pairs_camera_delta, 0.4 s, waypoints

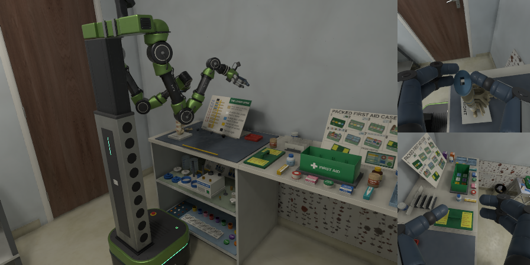R 279 -271 1547, 70 63 -33, -53 16 -83, 46, tips 0 -32 130, 12 31 131, -12 31 131. L -180 -301 2011, -64 30 71, 74 -2 67, 20, tips 0 18 130, 12 -15 129, -12 -21 131. Base. Camera 1507, -6 -95 -32

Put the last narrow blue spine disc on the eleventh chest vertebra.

R: position x=+0 y=+0 z=+0 thumb thumb_x=+0 thumb_y=-1 thumb_z=+0 index index_x=+0 index_y=+0 index_z=+0 middle middle_x=+0 middle_y=+0 middle_z=+0 | L: position x=+1 y=+12 z=+3 grip=-15 thumb thumb_x=+0 thumb_y=-3 thumb_z=-1 index index_x=+0 index_y=+0 index_z=+0 middle middle_x=+0 middle_y=+5 middle_z=-2 | base forward=+0 left=+0 turn_left=+0.0
